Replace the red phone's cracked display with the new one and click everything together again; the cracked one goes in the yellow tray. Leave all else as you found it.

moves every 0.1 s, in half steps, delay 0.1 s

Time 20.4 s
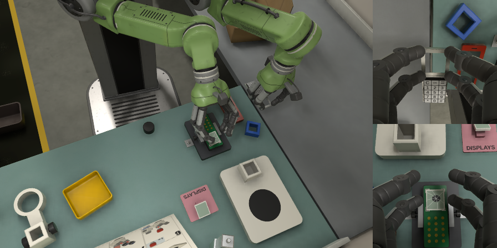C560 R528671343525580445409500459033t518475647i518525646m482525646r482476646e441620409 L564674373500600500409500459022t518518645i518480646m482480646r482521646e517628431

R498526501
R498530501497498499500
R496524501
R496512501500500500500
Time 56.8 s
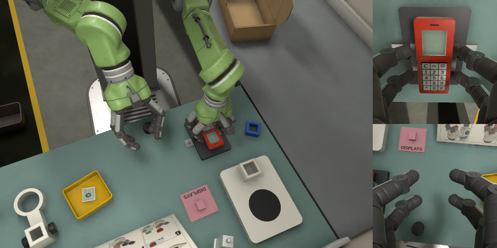C560 R482651329529583452414500449036t518474647i518526647m482526647r482474647e414619415 L523682352500600500408500460055t518535647i518464647m482464646r482535646e506628427

L499484503
L499472503497500499500
L496462508488500496500
L495458517478500491500
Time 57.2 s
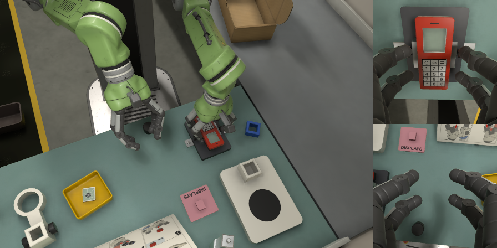C560 R482651329529583452414500449036t518474647i518526647m482526647r482474647e414619415 L523679352501600499408500460057t518536647i518464646m482464646r482536646e506627427

L495462521472500487500
L493470522469502486500
L493474522467502486500
L493474522467500486500
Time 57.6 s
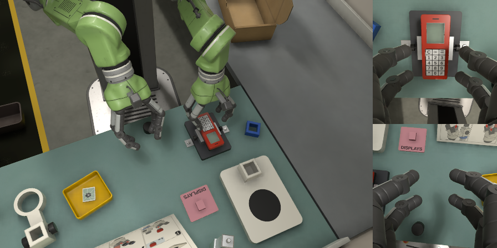C560 R482651329529583452414500449036t518474647i518526647m482526647r482474647e414619415 L523670355509597479408500461057t518537647i518464646m482463646r482536646e503630441

L495474521468500488500
L496476518470502488500
L495480517475502490500
L494484513482500492500
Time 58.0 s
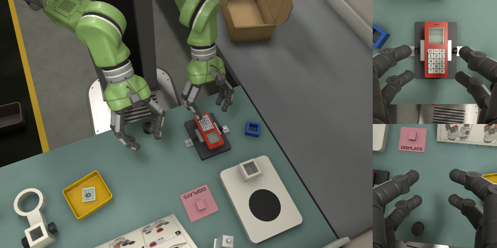C560 R482651329529583452414500449036t518474647i518526647m482526647r482474647e414619415 L522665359518588456408500461057t518537647i518464646m482463646r482536646e499633459

L497490510487500494500
L498496507492500496500
L499498503
Le500510500
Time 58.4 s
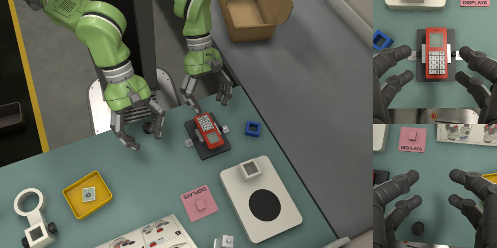C560 R482651329529583452414500449036t518474647i518526647m482526647r482474647e414619414 L521662360522582447408500461057t518537647i518464646m482463646r482536646e499633467

hold
hold
hold
hold
